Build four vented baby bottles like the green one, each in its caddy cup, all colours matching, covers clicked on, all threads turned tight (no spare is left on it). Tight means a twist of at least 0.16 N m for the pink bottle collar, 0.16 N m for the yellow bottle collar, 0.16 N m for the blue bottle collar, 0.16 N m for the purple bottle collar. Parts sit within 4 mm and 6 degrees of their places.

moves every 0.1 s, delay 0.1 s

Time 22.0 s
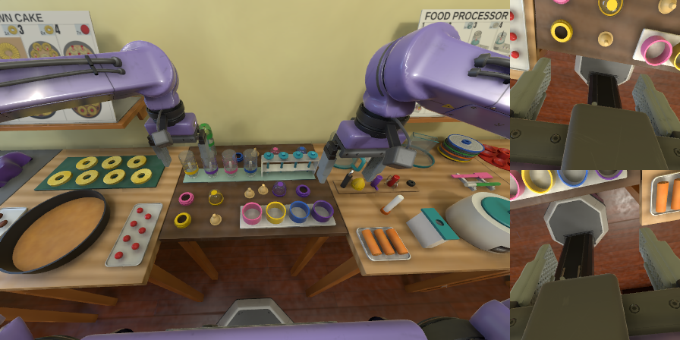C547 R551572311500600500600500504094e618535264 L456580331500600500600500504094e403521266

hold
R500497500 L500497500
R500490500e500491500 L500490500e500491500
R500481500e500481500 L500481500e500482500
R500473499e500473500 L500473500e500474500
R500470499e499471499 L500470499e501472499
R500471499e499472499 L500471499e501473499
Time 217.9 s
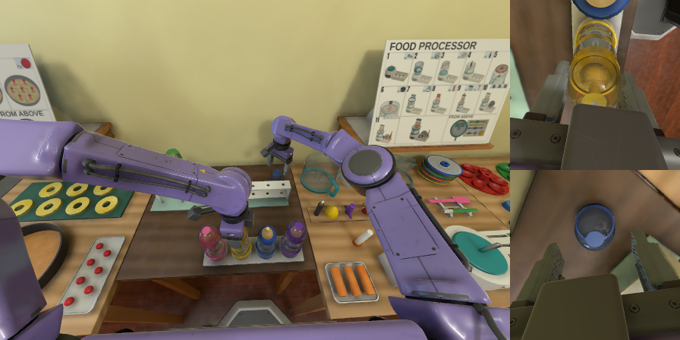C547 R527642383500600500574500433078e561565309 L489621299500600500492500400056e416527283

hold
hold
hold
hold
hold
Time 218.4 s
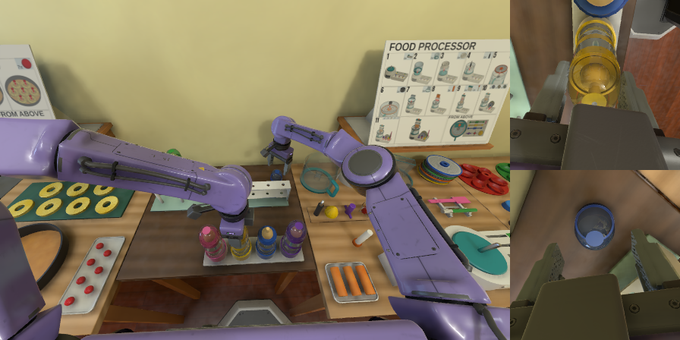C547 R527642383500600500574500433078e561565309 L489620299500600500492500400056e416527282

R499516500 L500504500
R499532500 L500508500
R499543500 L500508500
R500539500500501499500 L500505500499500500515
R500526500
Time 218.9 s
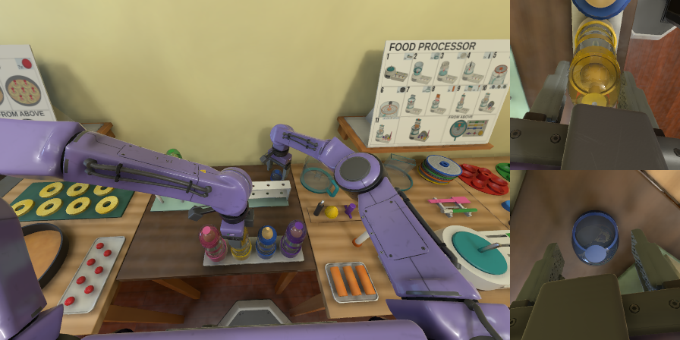C547 R527652383500600500574500433078e559571310 L489622299500600500492500400056e417527283

hold
hold
R500500500500500500466
hold
R500500500
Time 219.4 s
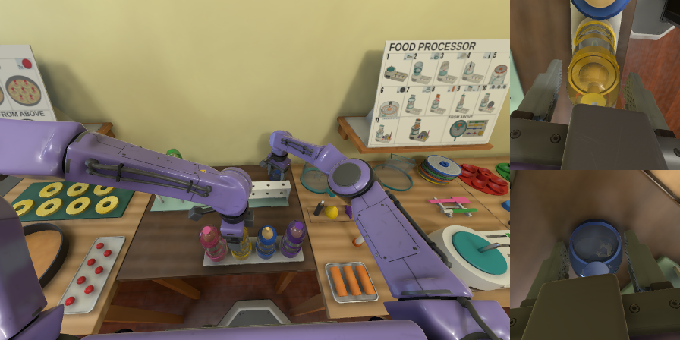C547 R527657383501600500574500432055e557575310 L489622299500600500492500400071e417527284

hold
L500497500
L499485500
R500497500500500500492 L494470502
R500483500 L478460509e470495479
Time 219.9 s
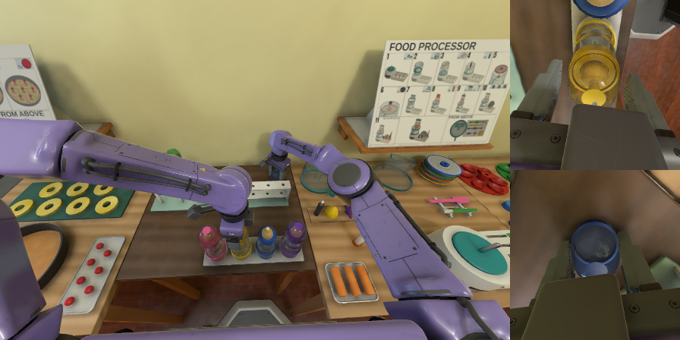C547 R527657383500600500574500432050e557575310 L489620299500600500492500400071e416527283

R500466499 L459458516e455501472
R499445495 L443463522e447509469
R496433487 L435469525e448514467
R493431472e530441488 L433474526e452519468
R491439455 L435477526e459520471
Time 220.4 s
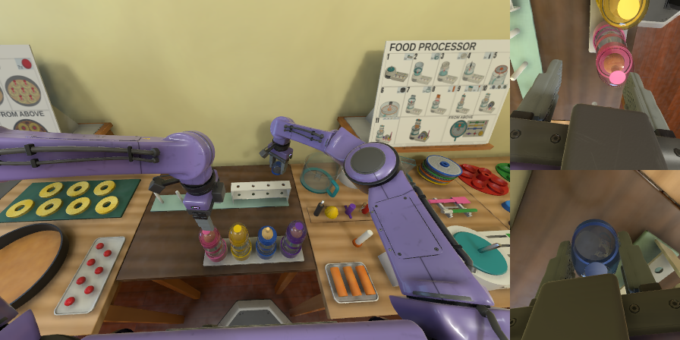C547 R526638381501600501574500432050e562563309 L469603307501600500492500400071e399528271

R489453439 L444481522
R487465430 L457486517
R485474424e525452471 L474492510
R485477423e521459470 L488497504
R485478423e518463470
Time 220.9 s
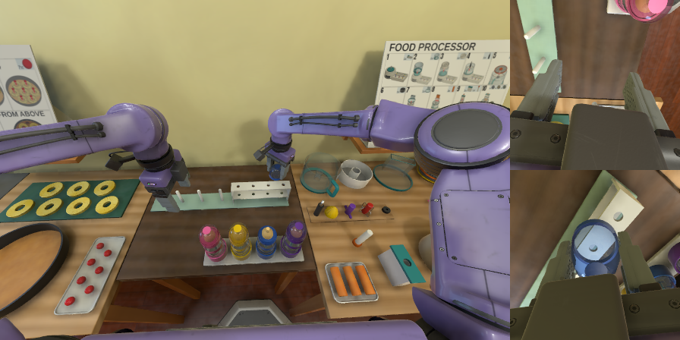C547 R521620354500600501574500432050e575538299 L450597315501600499492500400071e386535261

R485478423e513466469
R485478422e510467468
R484479422e507470467
R484481422e504472467
R485485425e501476470
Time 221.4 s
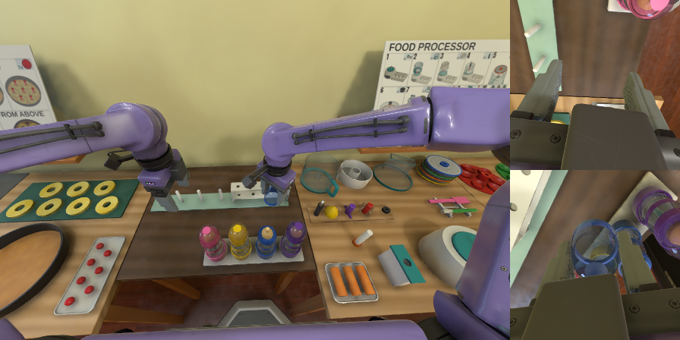C547 R514611321500600501574500432050e581523285 L449597315500600499492499400071e385535261

R488495439e498483479
R492505456
R496509477
R498506491
hold
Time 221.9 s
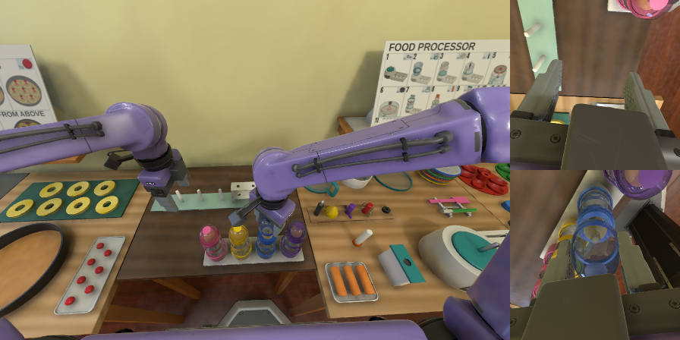C547 R510610300501600500574500432050e580515277 L449597315500600500492500400071e385535261

hold
hold
R500500499
hold
R500507500
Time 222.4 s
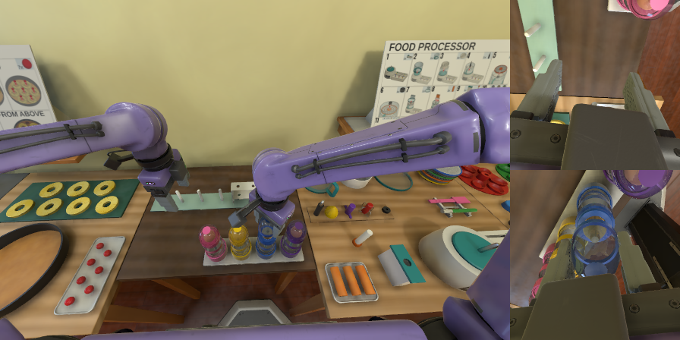C547 R510610300500600500574500432050e580515277 L449597315500600500492500400071e385535261

R500519499
R500529499501499501500
R500531499e490507513
R499525500e492506512
R500519500500500500500e493506510
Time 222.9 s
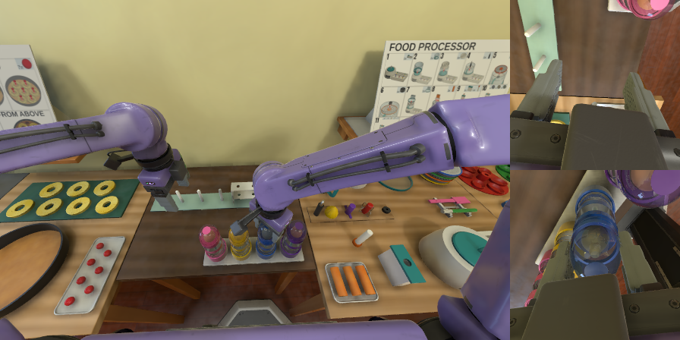C547 R510620300500600500574500433052e577517281 L449597315500600500492500400071e385535261

R500514500
R500514499
R500513500
R500513500
hold
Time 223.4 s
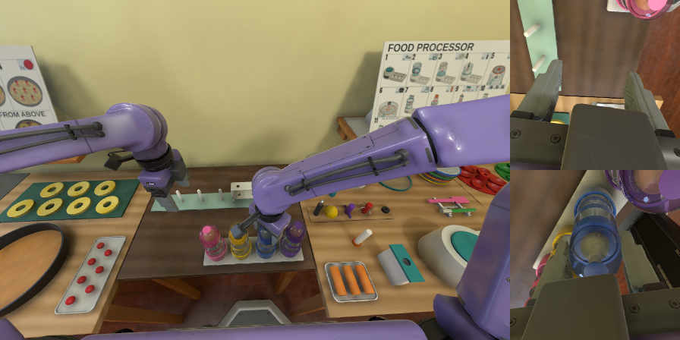C547 R510622301500600501574501433055e575518283 L449597315500600500492500400071e385535262

hold
R501509500
R501504500
R501499500
R501494500
R500492500
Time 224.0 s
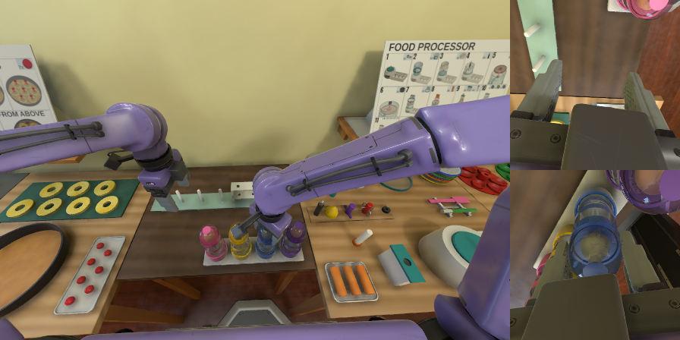C547 R510622300500600501574501433055e576517281 L449597315500600500492500400071e385535261

R500492500
hold
hold
hold
R500505500
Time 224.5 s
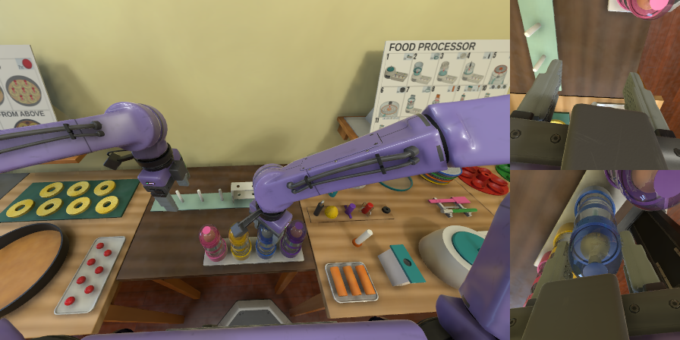C547 R510620300500600500574500433055e576517280 L449597315500600500492500400071e385535261

R500509500
R500509499e497504506
R500505499500500500515
hold
hold
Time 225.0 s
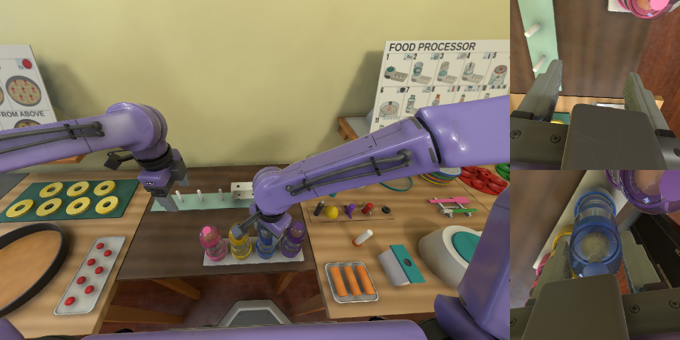C547 R510622300500600500574500433069e575518282 L449597315500600500492500400071e385535261

hold
R500497500
R501485501
R505469503
R516454510e532494479
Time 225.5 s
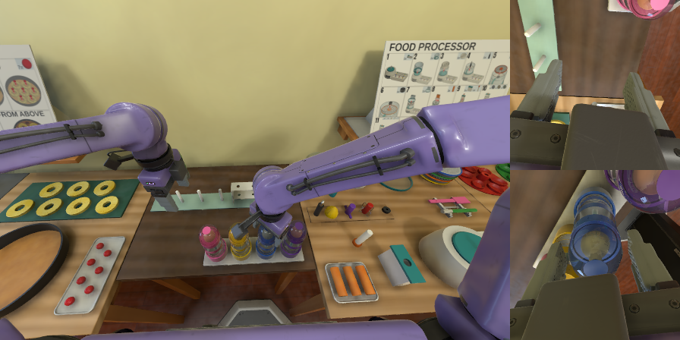C547 R510620300500600500574500433070e576518281 L449597315500600500492500400071e385535261

R529445516e543498474
R540443522e548502473
R544445524e543504473
R538454521e535507480
R529465516e527512490
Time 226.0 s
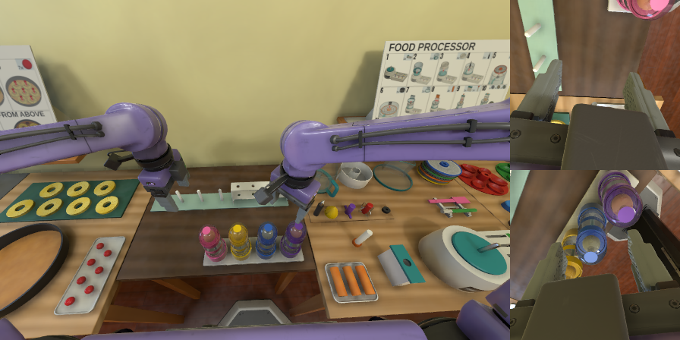C547 R523597307499600501574501433070e593517271 L449597315500600500492500400071e385535261

R516480509e517510498
R508491505e508506501
R502498502e501501501
Re499500501
hold
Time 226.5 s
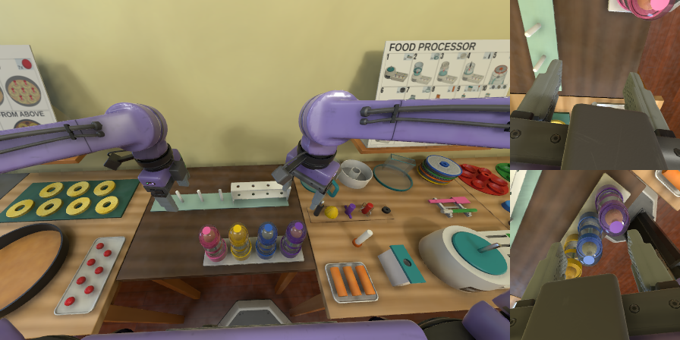C547 R529590311500600500574500433070e601520268 L449597315500600500492500400071e385535261

hold
hold
hold
hold
hold
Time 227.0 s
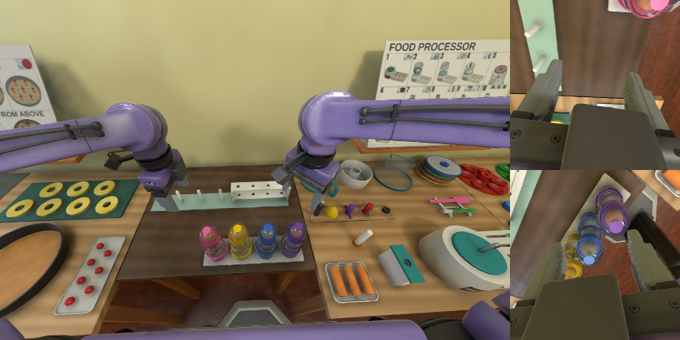C547 R529590311500600500574500433070e600520268 L449597315500600500492500400071e385535261

hold
hold
hold
hold
hold
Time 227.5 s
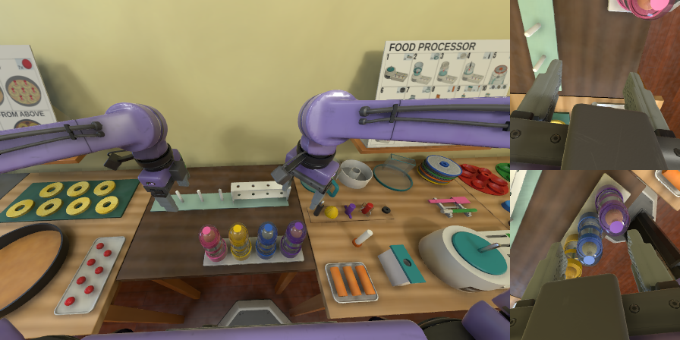C547 R529590311500600500574500433070e600520268 L449597315500600500492500400071e385535261

done
